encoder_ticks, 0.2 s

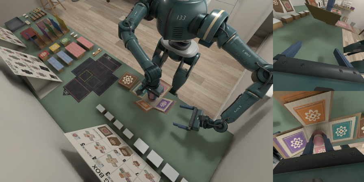R joints 95 -16 -99 56 -80 84 -111, 461 150 946, 0 1 -100, 3 -100 -1, 32. L joints 53 76 -85 83 -13 60 -115, 432 325 873, 25 -90 -36, -96 -27 0, 110. Torso joints 383. Base. Camera 753 365 1643, -32 -38 -87, -67 74 -8
3130,1871,921,2682,1138,3001,785,32,2654,2918,1083,2991,1903,2734,738,110,383,0,0,2048

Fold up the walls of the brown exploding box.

3146,1871,933,2679,1147,3018,781,27,2670,2885,1047,2973,1961,2780,693,110,383,0,0,2048
